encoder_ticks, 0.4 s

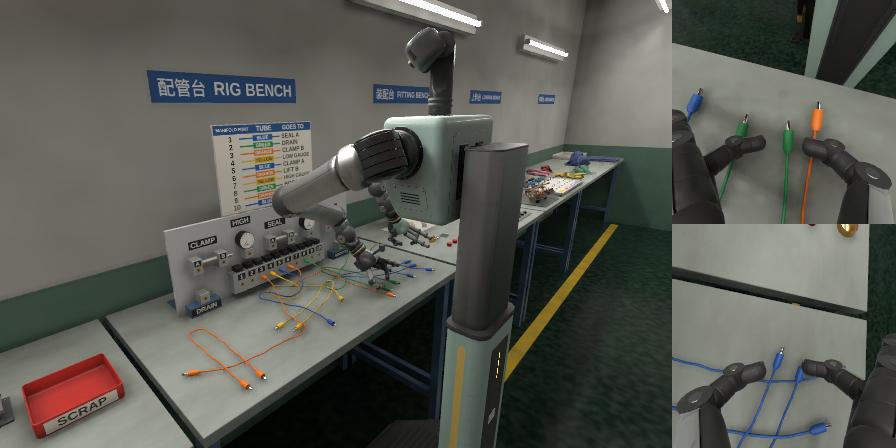R joints 96 29 -137 119 -78 -10 -16, 352 -329 84, -11 -49 -87, -95 -20 23, 36, tips 0 -28 129, 23 103 129, 0 26 130, -23 101 131. L joints 66 11 -107 88 -60 18 91, 266 -66 29, -61 -28 -74, -29 95 -12, 36, tips 0 28 129, 23 -103 129, 0 -26 130, -23 -103 129. Torso joints 868. Base. Camera -459 931 637, 67 -68 -29, -72 -70 -2
3140,2377,489,3399,1160,1929,1862,36,0,-28,129,23,103,129,0,26,130,-23,101,131,2800,2174,831,3055,1369,2258,3078,36,0,28,129,23,-103,129,0,-26,130,-23,-103,129,868,0,0,2048

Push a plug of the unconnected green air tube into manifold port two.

3052,2212,431,3221,1156,2049,2116,36,0,-28,129,23,103,129,0,26,130,-23,103,128,2800,2174,831,3055,1370,2257,3079,36,0,28,129,23,-103,129,0,-27,130,-23,-103,129,870,0,0,2048
